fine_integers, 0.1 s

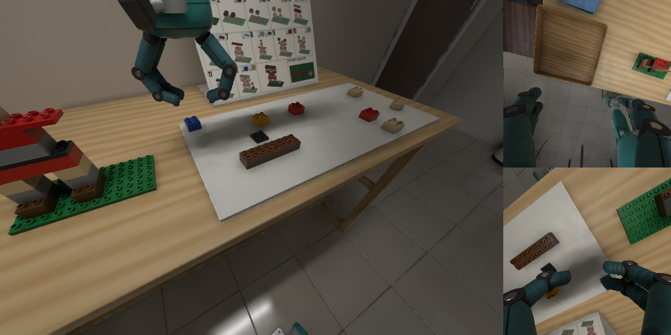R 437 -149 875, 0 -1 -100, 64 77 0, 40, tips 0 -29 129, 12 28 130, -12 28 130. L 441 400 1124, 0 0 -100, 0 -100 0, 126, tips 0 75 145, 12 -74 147, -12 -74 147. Base. Head -39 46. Camera 169 -51 998, 54 -44 -72, -63 -78 0
43737,-14907,87544,10681,29506,-96,4021,0,-2931,12888,1152,2802,13015,-1152,2797,13017,44068,40020,112411,31401,11,64,12610,0,7514,14544,1151,-7404,14656,-1152,-7404,14655,0,0,0,-6794,7983

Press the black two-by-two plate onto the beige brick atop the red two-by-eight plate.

42895,-18338,85944,8200,30285,-92,4045,0,-2992,12888,1151,2813,13006,-1151,2807,13008,44081,40021,112413,31409,9,63,12610,0,7514,14544,1152,-7404,14656,-1151,-7404,14656,0,1,0,-6772,7975
